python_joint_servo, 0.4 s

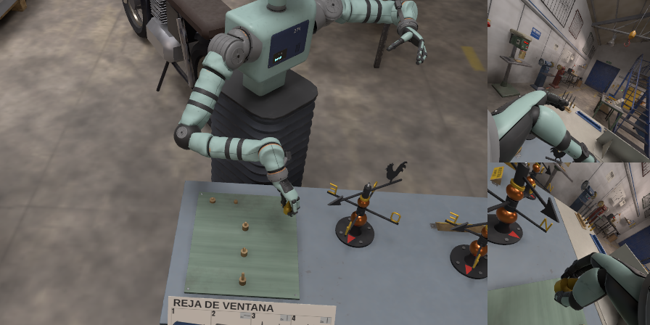R joints 10 49 -13 112 54 -85 60, 448 -342 931, -1 0 -100, 100 -10 -1, 19, tips 13 23 104, 20 54 105, 5 55 105. L joints 50 72 -21 128 82 -49 119, 452 118 1322, 13 -94 -31, -99 -13 -3, 81, tips 13 10 103, 18 -89 104, 3 -89 105. Torso joints 345. Base. Camera 1112 -1195 2124, -52 51 -68, 67 74 4
right.servo_j([0.173, 0.851, -0.226, 1.960, 0.950, -1.481, 1.047])
right.gripper.move(0.019)
right.move_thumb(0.013, 0.023, 0.104)
right.move_index(0.020, 0.054, 0.105)
right.move_middle(0.005, 0.055, 0.105)
left.servo_j([0.866, 1.254, -0.363, 2.231, 1.425, -0.856, 2.076])
left.gripper.move(0.081)
left.move_thumb(0.013, 0.010, 0.103)
left.move_index(0.018, -0.089, 0.104)
left.move_middle(0.003, -0.089, 0.105)
torso.move(0.345)
base.move(0.000, 0.000, 0.000)

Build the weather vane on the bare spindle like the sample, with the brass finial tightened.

right.servo_j([0.365, 0.870, -0.302, 1.917, 1.163, -1.486, 0.824])
right.gripper.move(0.004)
right.move_thumb(0.014, 0.034, 0.102)
right.move_index(0.019, 0.049, 0.103)
right.move_middle(0.005, 0.048, 0.103)
left.servo_j([0.865, 1.255, -0.362, 2.232, 1.426, -0.855, 2.076])
